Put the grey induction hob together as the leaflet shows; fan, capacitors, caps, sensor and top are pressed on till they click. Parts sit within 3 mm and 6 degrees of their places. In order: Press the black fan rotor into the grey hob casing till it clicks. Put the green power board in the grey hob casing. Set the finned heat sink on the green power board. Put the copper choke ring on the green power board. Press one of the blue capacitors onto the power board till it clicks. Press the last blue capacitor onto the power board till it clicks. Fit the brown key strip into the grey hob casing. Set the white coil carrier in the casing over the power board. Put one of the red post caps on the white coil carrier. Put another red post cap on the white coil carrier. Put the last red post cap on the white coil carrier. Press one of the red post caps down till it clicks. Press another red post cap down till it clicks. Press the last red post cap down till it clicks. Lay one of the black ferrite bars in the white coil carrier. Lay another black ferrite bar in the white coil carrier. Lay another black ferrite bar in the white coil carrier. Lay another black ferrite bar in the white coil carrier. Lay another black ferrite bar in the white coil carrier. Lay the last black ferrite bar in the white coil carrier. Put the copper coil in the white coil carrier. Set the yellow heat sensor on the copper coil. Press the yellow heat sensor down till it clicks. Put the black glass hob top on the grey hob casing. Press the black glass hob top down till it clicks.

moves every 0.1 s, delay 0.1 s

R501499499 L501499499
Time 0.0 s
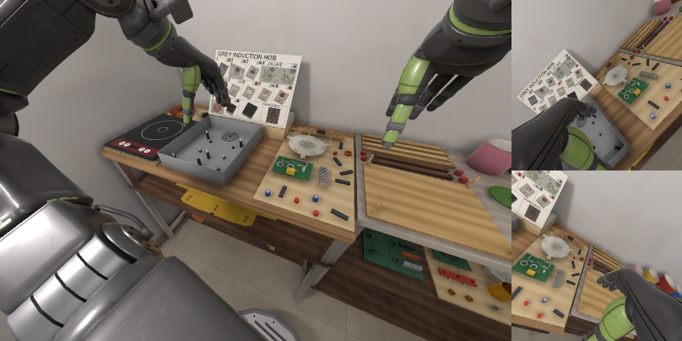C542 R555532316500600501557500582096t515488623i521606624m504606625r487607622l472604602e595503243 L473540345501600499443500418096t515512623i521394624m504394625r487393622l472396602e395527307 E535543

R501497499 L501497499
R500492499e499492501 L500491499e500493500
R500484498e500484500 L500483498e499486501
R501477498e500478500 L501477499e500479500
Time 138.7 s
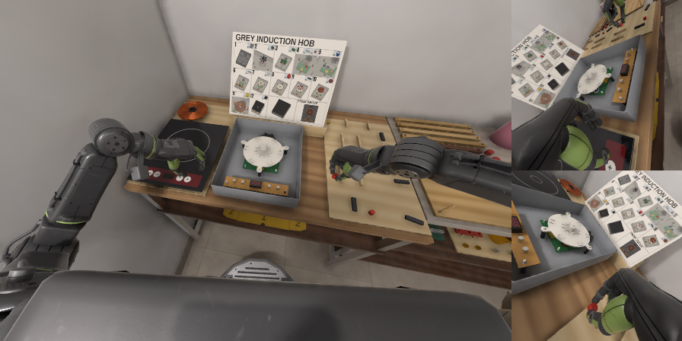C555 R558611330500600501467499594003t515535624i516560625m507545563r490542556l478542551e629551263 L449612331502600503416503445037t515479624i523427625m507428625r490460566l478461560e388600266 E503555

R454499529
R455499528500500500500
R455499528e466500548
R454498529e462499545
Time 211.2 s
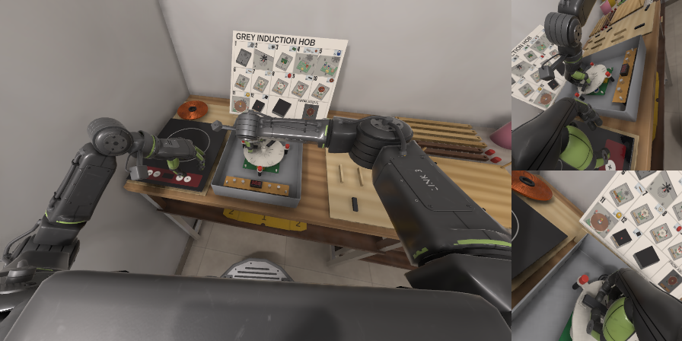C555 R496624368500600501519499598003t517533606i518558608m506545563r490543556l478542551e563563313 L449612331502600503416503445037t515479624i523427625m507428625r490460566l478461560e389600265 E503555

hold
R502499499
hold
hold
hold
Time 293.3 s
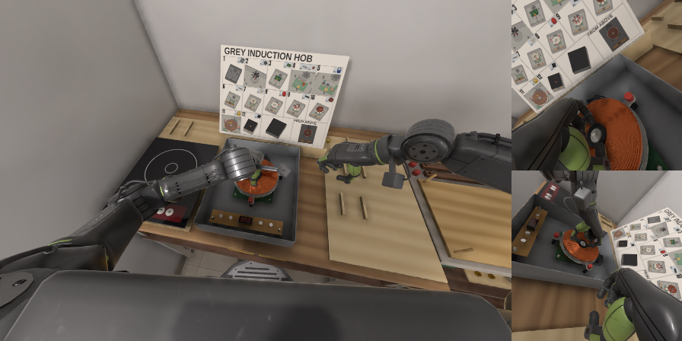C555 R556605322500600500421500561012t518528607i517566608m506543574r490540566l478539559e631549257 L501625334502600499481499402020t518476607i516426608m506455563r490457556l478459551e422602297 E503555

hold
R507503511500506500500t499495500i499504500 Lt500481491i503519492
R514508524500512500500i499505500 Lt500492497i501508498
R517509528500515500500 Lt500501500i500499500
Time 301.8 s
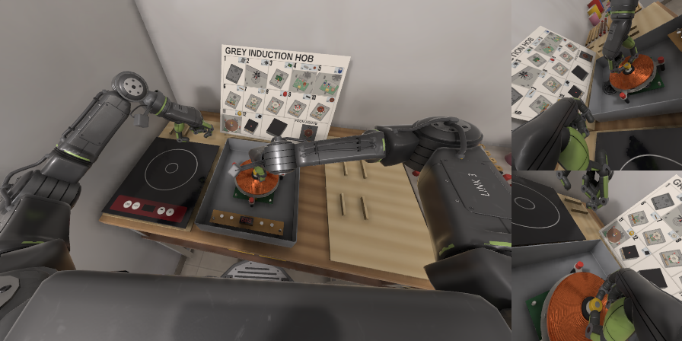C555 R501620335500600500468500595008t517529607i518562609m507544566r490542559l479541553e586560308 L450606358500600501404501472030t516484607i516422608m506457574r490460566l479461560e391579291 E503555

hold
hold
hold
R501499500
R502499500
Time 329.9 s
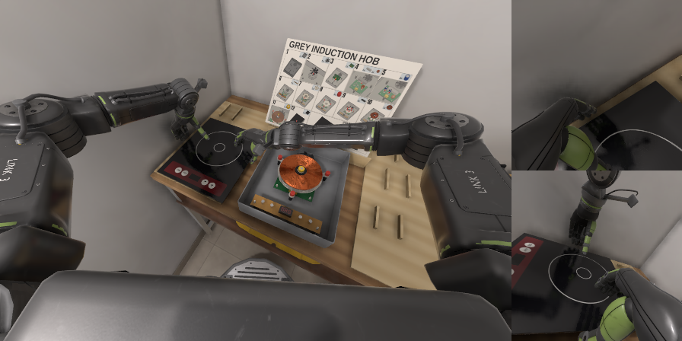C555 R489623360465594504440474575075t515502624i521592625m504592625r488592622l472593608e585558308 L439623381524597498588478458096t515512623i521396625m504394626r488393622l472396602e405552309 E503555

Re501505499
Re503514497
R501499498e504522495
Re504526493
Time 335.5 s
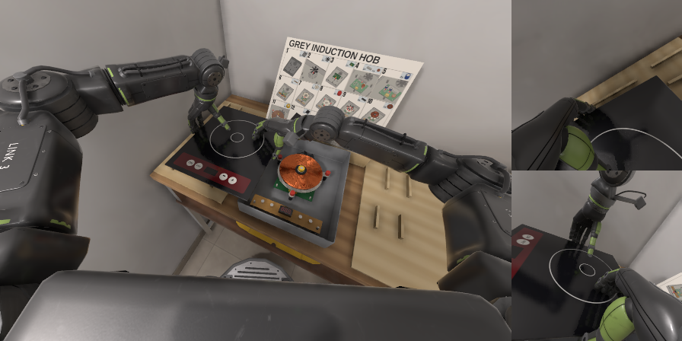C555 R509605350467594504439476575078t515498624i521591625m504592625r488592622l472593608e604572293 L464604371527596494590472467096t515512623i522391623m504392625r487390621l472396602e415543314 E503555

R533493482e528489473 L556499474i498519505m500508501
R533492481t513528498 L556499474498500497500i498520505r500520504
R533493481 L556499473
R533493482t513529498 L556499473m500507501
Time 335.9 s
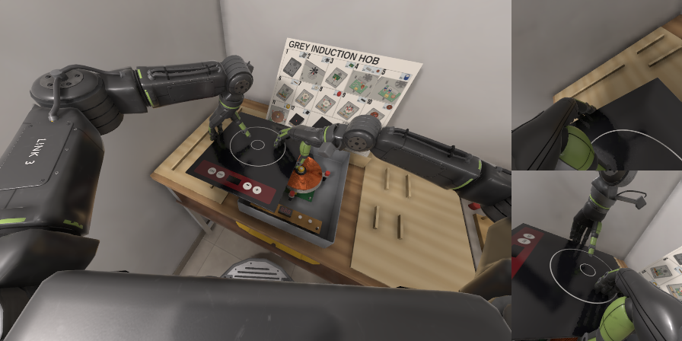C555 R527605342467594502439477575078t515498624i521591625m504592625r488592622l472593608e618568279 L482605363527596494590472467096t515512623i521394624m504394625r487392621l472396602e425544317 E503555

R533494482500501502500 L556499473498501497500r500519504
R533494482t513530498 L556500473i498519504e542501505
R532495483500501502500 L555501472
R531495483t513531498 L554501472498501497500m500505501r500519503
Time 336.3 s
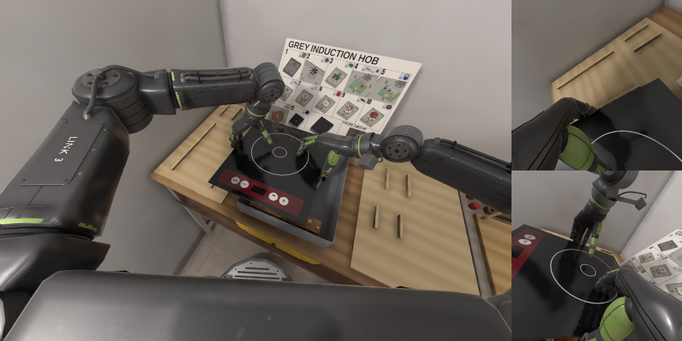C555 R547606333467594502439477575078t515498624i521591625m504592625r488592622l472593608e629562258 L502606354527596493590472467096t515512623i521395624m504395626r488393622l472396602e441545320 E503555

R527497485500501502500 L551502474
R522500487t513532498 L545504476497500497500
R510505493 L533509482m500504500
R499507498t513533498 L521512487r500518503
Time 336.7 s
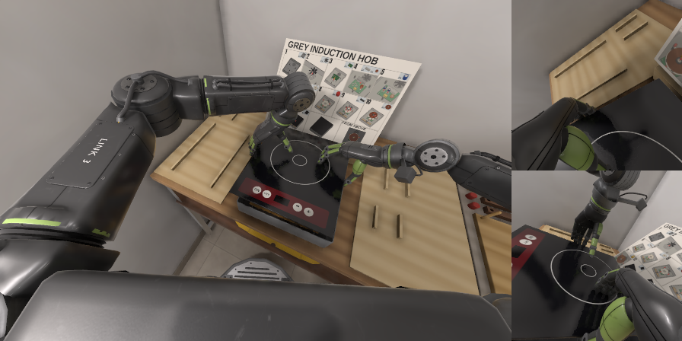C555 R560608327467594501438477575079t515497624i521591625m504592625r488592622l472593608e632557246 L515609348527596492590472468096t515512623i521395624m504395626r488394622l472396602e453547320 E503555

R491504502t513534498 L514508490i498517504
Li498516503m500503500
Li498515503
R490494501 L513498490m501502500
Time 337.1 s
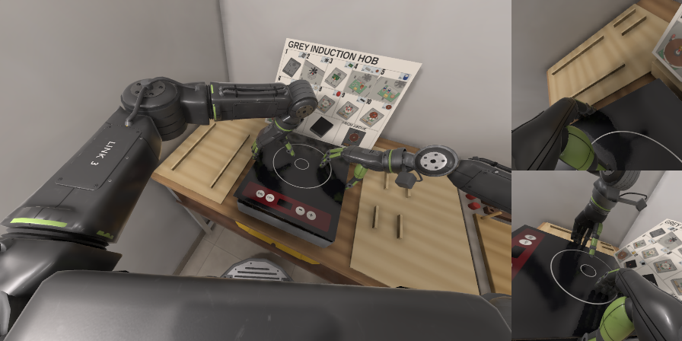C555 R561611327467594501438478575079t515497624i521591625m504592625r488592622l472593608e632558246 L516611348527596492590472468096t515512623i521395624m504395626r488394622l472396602e454549320 E503555

Li498514503
Li498513503
Lm500502500
Li498512503
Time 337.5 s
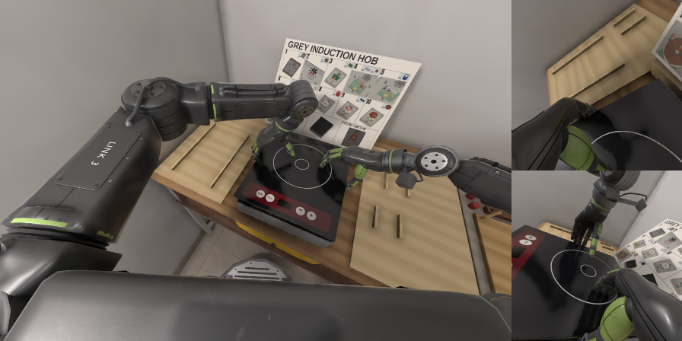C555 R561611327467594501438478575079t515497624i521591625m504592625r488592622l472593608e632558246 L516611348527596492590472468096t515512623i521395624m504395625r488393622l472396602e454549320 E503555

R492495502502501501500 L510498492500500497500r500518503
R494496501503500501500 L509499492501499496500i498511503m500502500
R494497501503500501500t512533498 L508499492501499496500
R493497502503500501500 L508499492501499497500i498510502
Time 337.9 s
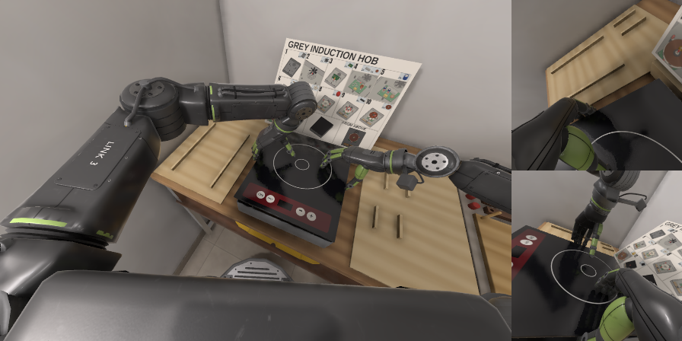C555 R561611326467594503437476574078t516499624i521591625m504592625r488592622l472593608e632557245 L516612348529595494590471468096t515512623i521395624m504395625r487393622l472396602e452549320 E503555

R493497503503500501500 L509499492501499498500m500501500
R493497503503500501500t510531498 L509499492501499498500i499509502
Li499508502r500517502
L509498493i499508502
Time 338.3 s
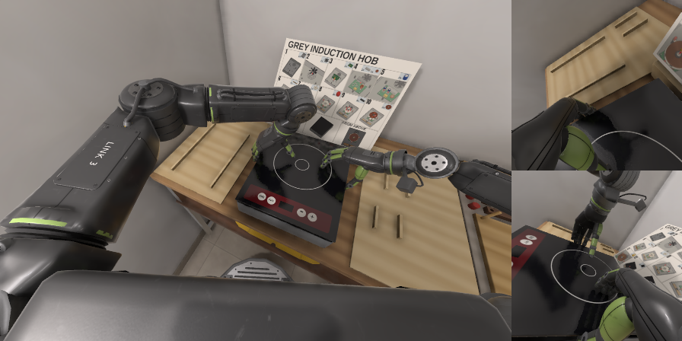C555 R562612327468595505436474572077t516499624i521591625m504592625r488592622l472593608e632558245 L516612347529596497590471468096t515512623i521394624m504394625r487393622l472396602e452549320 E503555

R492495501t509530499 Li499507502m500501500
hold
Li499507501
Li499506501m500501500r501517503
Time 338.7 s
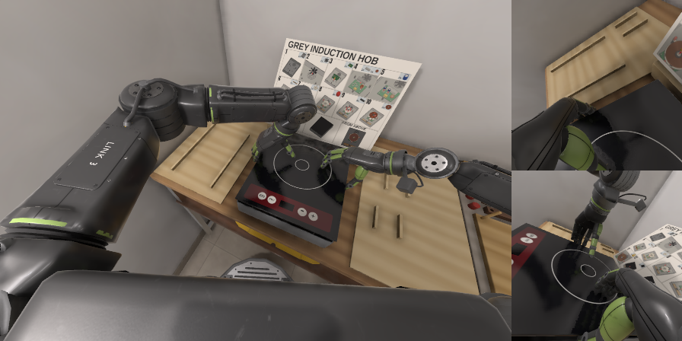C555 R562612327468595505436474572077t516499624i521591625m504592625r488592622l472593608e632558245 L516612347529596497590471468096t515512623i521394624m504394625r487393621l472396602e452549320 E503555

Rt509530499 L508497493500500497500
R492495501502501501500t509529499 L509497493501500497500i499505501
R492495500503501501500 L509497493502500497500r500517504
R492495500503501501500
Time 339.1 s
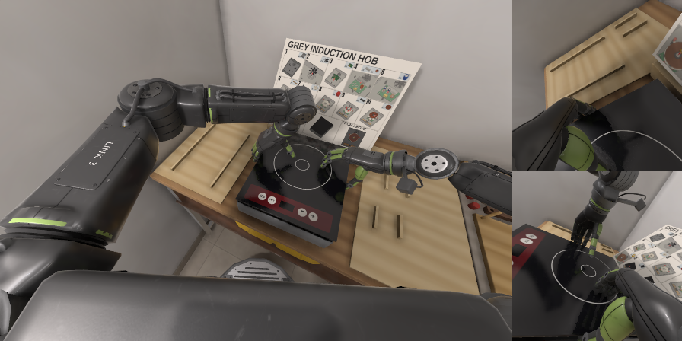C555 R562612327468595506436473572078t515499624i521591625m504592625r488592622l472593608e632557245 L517612347530595499590471468096t515512623i521393624m504393625r488393621l472396602e452549320 E503555

L508497494500500498500i499505501
hold
Rt509528500 Li500505501m500502501
hold
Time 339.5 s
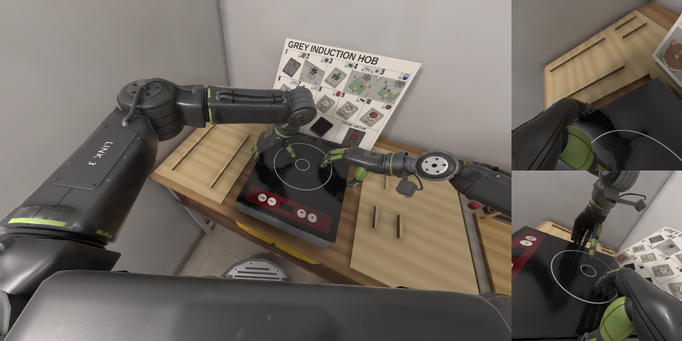C555 R562612327468595507436473571078t515499624i521591625m504592625r488592622l472593608e632557244 L517612347530595500590471468096t515512623i521393623m504393625r487392621l472396602e452549320 E503555

Lr501519503
hold
R493496501500501502500 L508498494499500499500i499504501r501520503
L508498495498500499500
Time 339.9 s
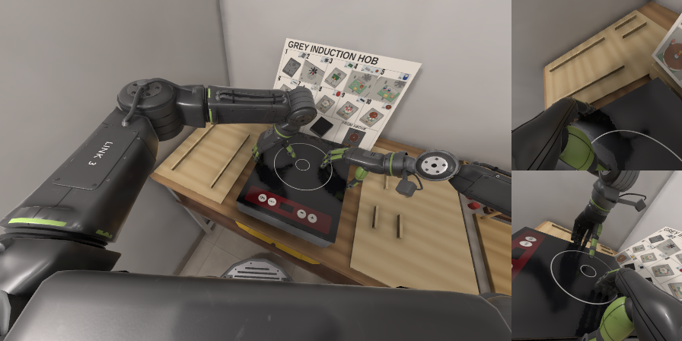C555 R562612327468594507436473571079t514497624i521591625m504592625r488592622l472593608e632557245 L517612347530595500590471467096t515512623i521393624m504393626r488392621l472396602e452549320 E503555

R493496501499501502500 L507498495498500499500
R492496501499501502500 L507498495498500499500
R492497501499501502500 L507499495498500499500i499503501m500503500
R493498501 Lr500520503
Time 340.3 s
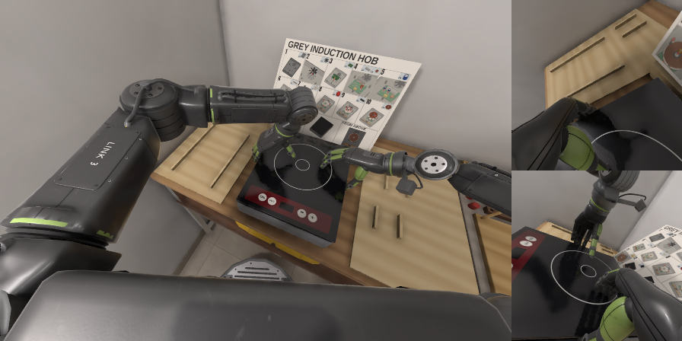C555 R562612327467594506436473572079t514497624i521591625m504592625r488592622l472593608e632558245 L517612347529596498590472468096t515512623i521393624m504393626r488393621l472396602e453549320 E503555

R493498501t509530500 L508500494
R493499501 L507501494e507499499
R493500501 L507502494i500502500
R492500500t510531499 L507503494
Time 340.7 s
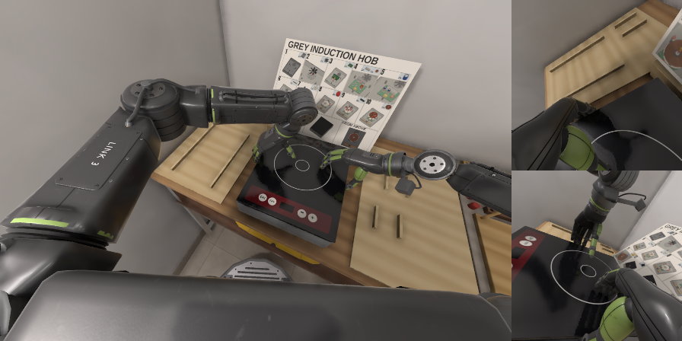C555 R562613328467594505436473572079t514498624i521591625m504592625r488592622l472593608e632558246 L517613347529596498590472468096t515512623i521393624m504394625r488393621l472396602e453549320 E503555

R492501500 L507503495
L507503495m500502501
hold
Lr500519504
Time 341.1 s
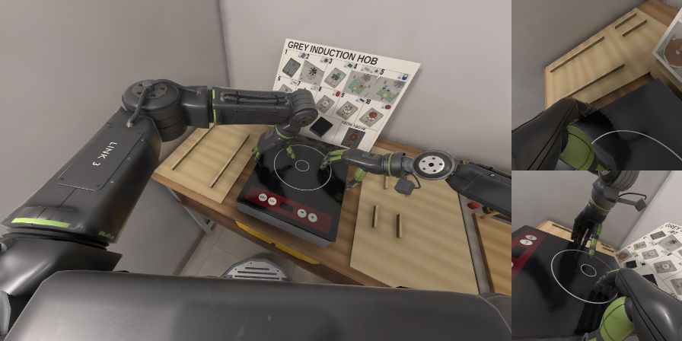C555 R562614328467594505436474572077t515499624i521591625m504592625r488592622l472593608e632558246 L517614348528596498591473468096t515512623i521393624m505393625r488394621l472396602e453549320 E503555

Li499501500
Lm499503501
R493500500501501503500 L506502496498500497500i499500499
R496501499500502503500 L505503497i500500499r500519503
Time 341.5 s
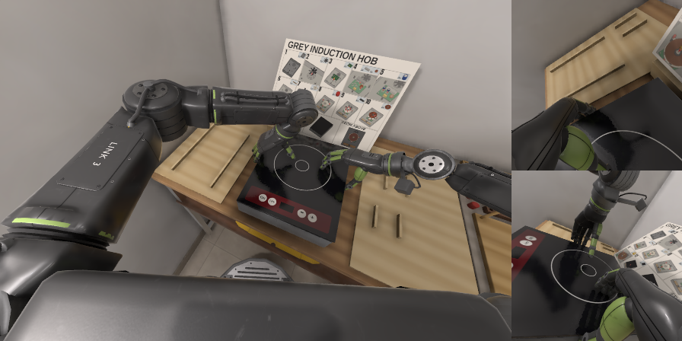C555 R563614328467594505436474572076t515500624i521591625m504592625r488592622l472593608e632558246 L517614348528596498591473468096t515512623i521394624m504393625r487394622l472396602e454549320 E503555

R498502499499502503500t509528499 L503503498498500497500i500499499m499503502
R498502498 L502504499498500497500
R498502498499501502500t508524500 L502504500498500497500r501516502
R499502498t507521500 L501504500498500498500i500496498
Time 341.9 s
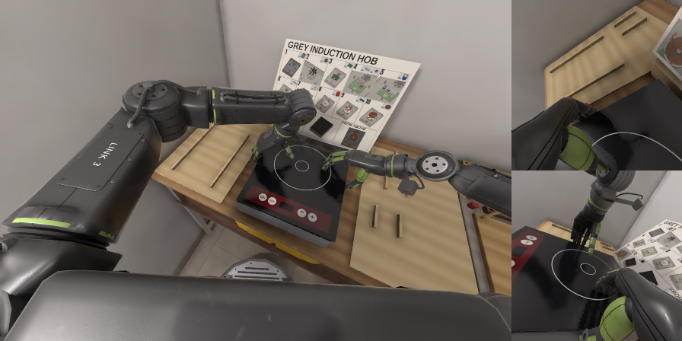C554 R564614327466594503437475573069t517507624i521591625m504592625r488592622l472593608e632558245 L516615349528596496591472468096t515512623i521396625m503394626r487396622l472396602e453550321 E503555

R501502497t506518500 L499505500501500502500r501514502
R501501497500501501500t505515499 L498506500503500505500i501497499m500501500r501512502
R500500497t504511499 L500503500i501498499m500499499r501509502e506509499
R498498498t503507499 L501500499501499500500m500498499r501506502e501510499
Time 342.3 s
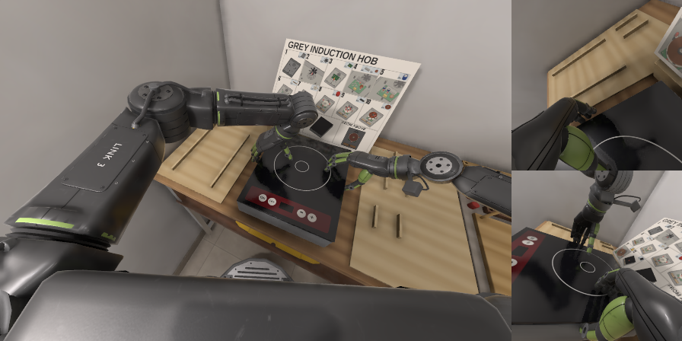C554 R566615326465594503438475574064t519514625i521591625m504593625r488593622l472593608e632557244 L515616349522598498592479467096t515512623i521396625m503396626r487402623l472396602e455550320 E503555

R497492499t501504500 L500494499r501504502
R497487500t501501500m500497500 L500489499i500497499r501502501
R498482499t500499500 L500484498r501500500
R497479499t500498500m500499500 L502480497r500499500
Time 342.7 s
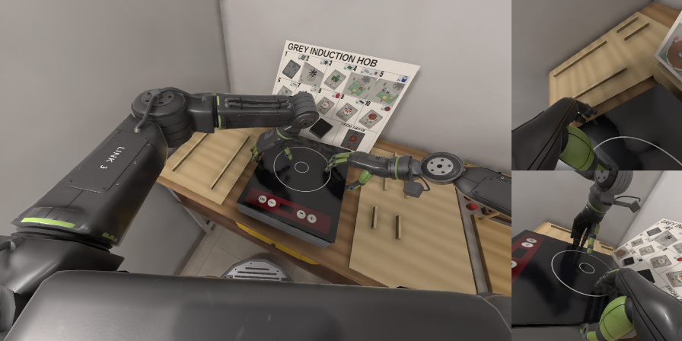C555 R566613325465594503438474574064t518512625i521591625m504591625r488593622l472593608e632556242 L515614348522597498592478467096t515512623i521397625m503394626r488403624l472396602e455552319 E503555

R488486503t499497500m500501500 L509488493r500493498
R479496508t497492500 L518496490501500501500r499492498
R476500511t497491499 L522500490
R480500509 L519500491500500501500r500496499
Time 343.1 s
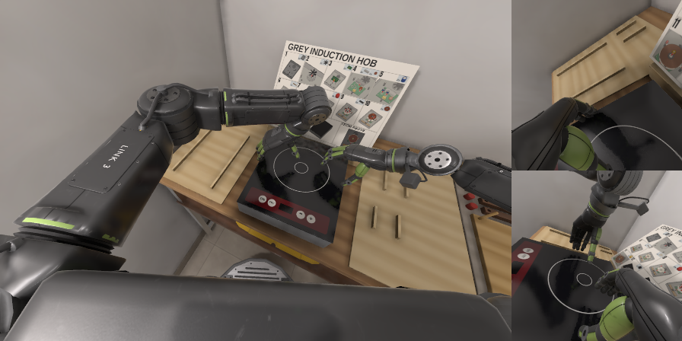C555 R559609329465594503438474574071t516506625i521591625m504592625r488593622l472593608e632559248 L522611346521598499592479467096t515512623i521396625m503394626r488395622l472396602e462551319 E503555

R487499504 L510499494
hold
Rt499499500
R499499499 L499499499
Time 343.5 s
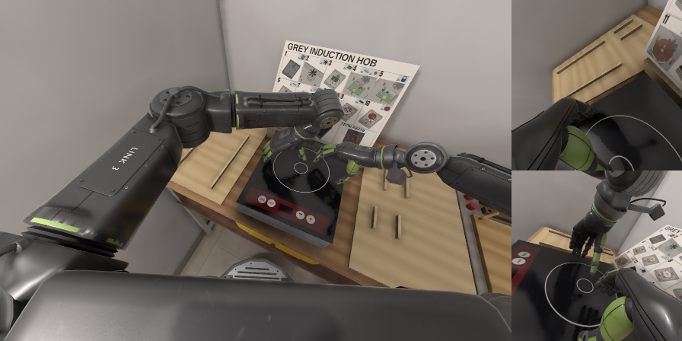C555 R556609330465594503438474574074t516502624i521591625m504592625r488593622l472593608e631560250 L525611344521598499592480467096t515512623i521396625m503394626r488393622l472396602e465551318 E503555

hold
hold
hold
R498498499 L498499499
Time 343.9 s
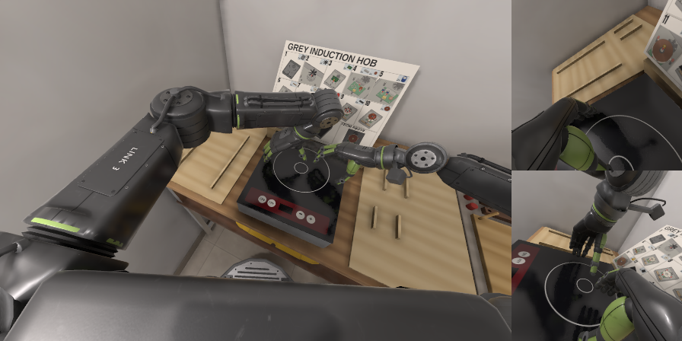C555 R556610330465594503438474574075t515502624i521591625m504592625r488593622l472593608e631560250 L525611344521598499592480467096t515512623i521396625m503394626r488393622l472396602e465551318 E503555

L497499499
R498499500 L497499499
R498499500
hold
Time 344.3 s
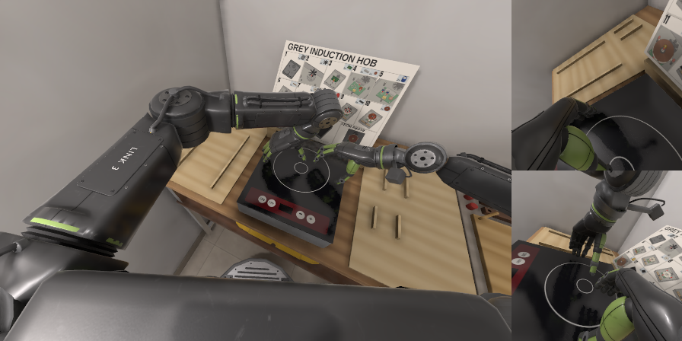C555 R556610330465594503438474574075t515502624i521591625m504592625r488593622l472593608e631561250 L525611344521598499592480467096t515512623i521396625m503394626r488393622l472396602e464552318 E503555

hold
R499500499 L499500499501500500500
R499502499 L498503499
R499504499 L498504499502501500500
R499505499 L498505499
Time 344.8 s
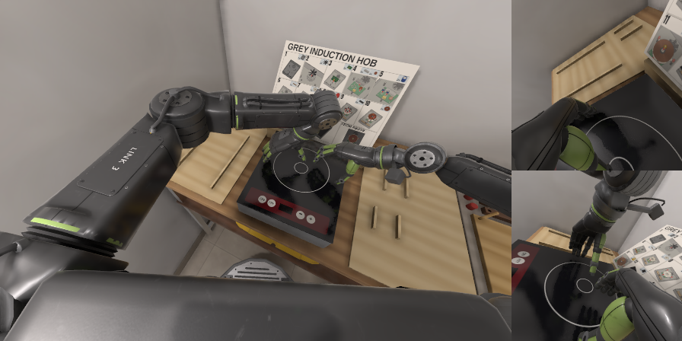C555 R556610330465594503438474574075t515502624i521591625m504592625r488593622l472593608e631561251 L525612344521598500592480467096t515512623i521396625m503394626r488393622l472396602e464552318 E503555

R499505499500499500500 L499505499501500499500
R498504499 L499505499
R498504499 L499505499501500500500m501499500
R499507499 L499507499
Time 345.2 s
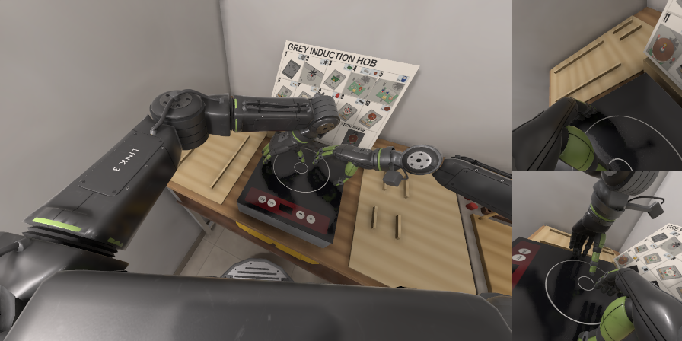C555 R556612331465594503437474574075t515501624i521591625m504592625r488593622l472593608e631562251 L525614345521598501592481466096t515512623i521396625m503395625r488393622l472396602e464553318 E503555

R499509499t500501500 L499509499
R498511499500500501500 L500511500
R498513499 L500512500m500497501
R499500501500500500500 L499500501500500499500
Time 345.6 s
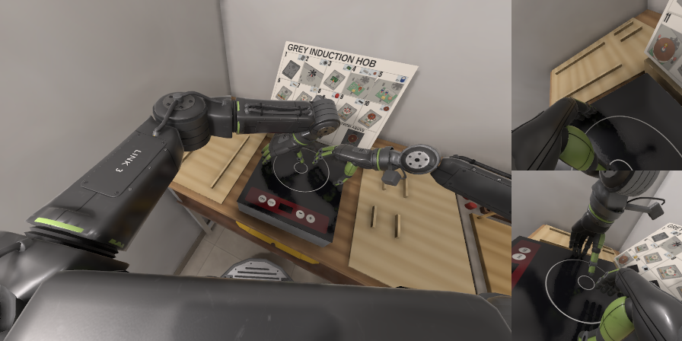C554 R556613332465594503437475574074t516502624i521591625m504592625r488593622l472593608e631562253 L524615345519598503592483466096t515512623i521396625m504396624r488393622l472396602e465554319 E503555

R497500500 L500499501499500498500
R496499501t498498500 Lm499496501
Rt499499500 Lm500499500
hold
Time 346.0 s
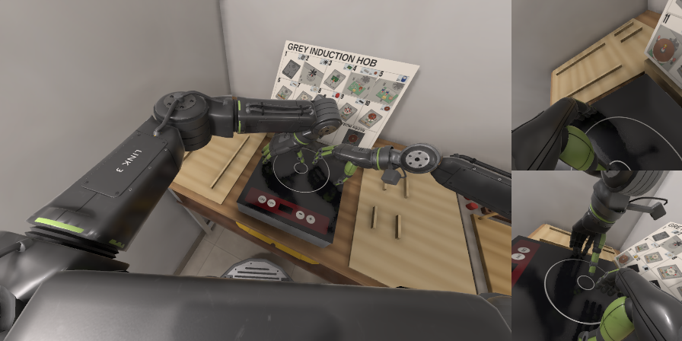C555 R556613331466594502437476574075t515502624i521591625m504592625r488593622l472593608e630562252 L524614345518598502593483466096t515512623i521396625m503393625r488393622l472396602e465553318 E503555

Lm501499500
R499499498501500501500 L499500498499500497500
R499494498t501500501 L499495498m501500501
R498488498 L499489499
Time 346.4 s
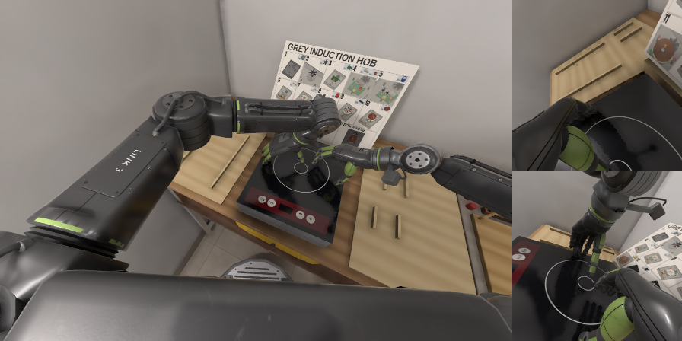C555 R556612331465594503437474574075t514502624i521591625m504592625r488593622l472593608e631562251 L524614345520598502592481466096t515512623i521396625m504392625r488393622l472396602e464553318 E503555

R498479499t501500500 L498480499m500501500
R499473499 L498473498
R501468497 L496468499
R505465495 L492466500e493479500
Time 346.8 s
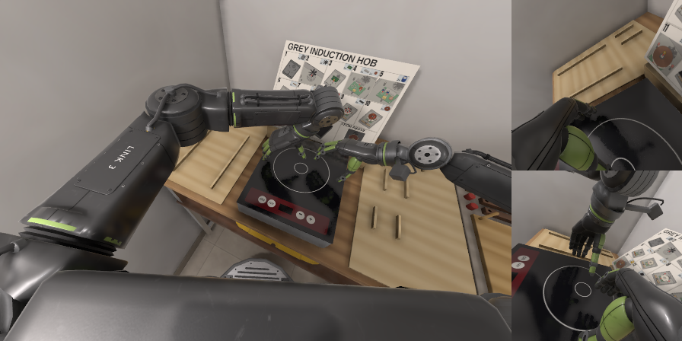C555 R556603330465594503437474574075t515502624i521591625m504592625r488593622l472593608e631559249 L524605344521598502592480466096t515512623i521396625m505393626r488393622l472396602e463548318 E503555

R513466488e504484482 L481466503e484470501
R521469480 L470469505e473466501
R529478474 L460479507e465464499
R533491469 L454492508e461474498
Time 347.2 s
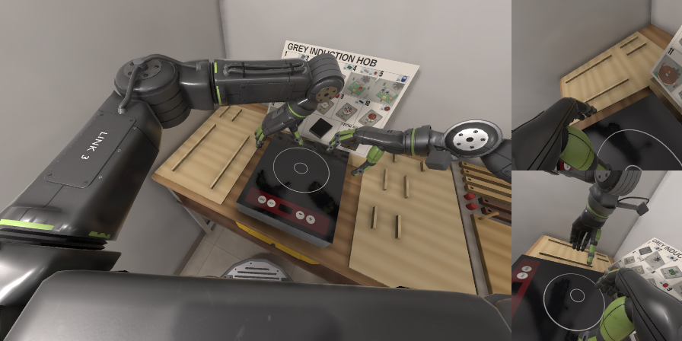C555 R562591325465594504438474574075t515502624i521591625m504592625r488593622l472593608e633553242 L517593346521598502592480467096t515512623i521396625m505393625r488393622l472396602e456538319 E503555

R534496468 L453497509e460487498
R531500471 L457501508e463496498
R522506480 L470506506e475503499
R512509489 L484509504
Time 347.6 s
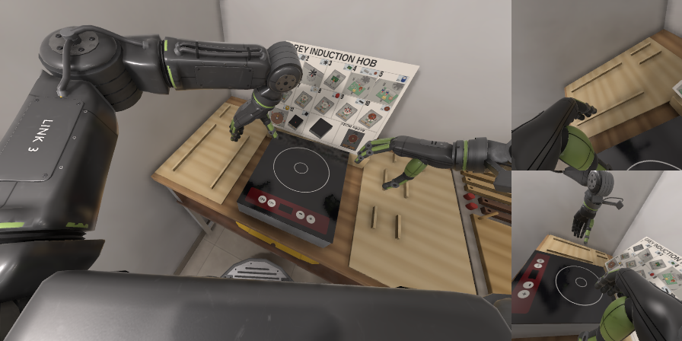C555 R578589312465593504438473574075t515502624i521591625m504592625r488593622l472593608e632542222 L496592351522598502592480467096t515512623i521396625m505393625r488393622l472396602e436531318 E503555

R505508496499500500500 L494508501
L498502500
hold
R498498498
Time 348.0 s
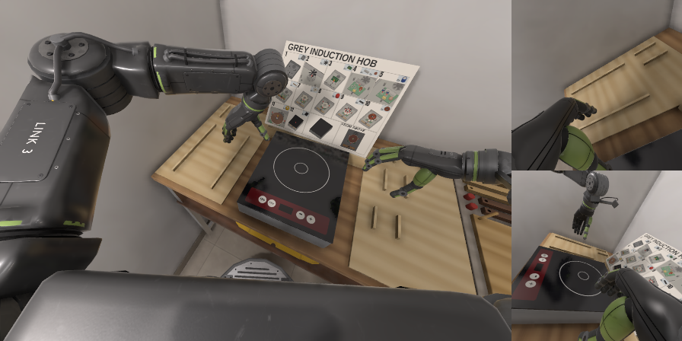C555 R580592310464593503438474574075t515502624i521591625m504592625r488593622l472593608e631542221 L494594352521598501592480467096t515512623i521396625m505393625r488393622l472396602e435533318 E503555

L498499498
hold
hold
hold
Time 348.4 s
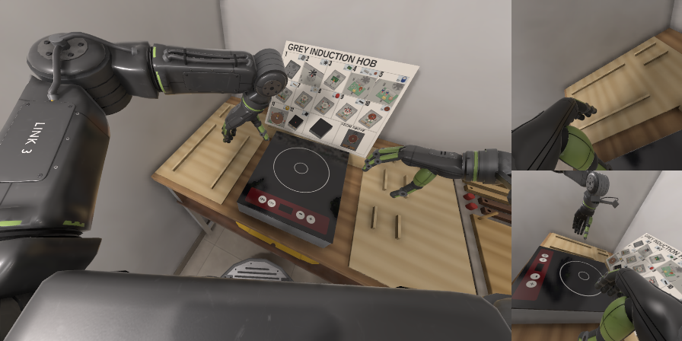C555 R580592310464593503438474574075t515502624i521591625m504592625r488593622l472593608e631542221 L494594351521598501592480467096t515512623i521396625m505393625r488393622l472396602e435533318 E503555

hold
hold
hold
hold
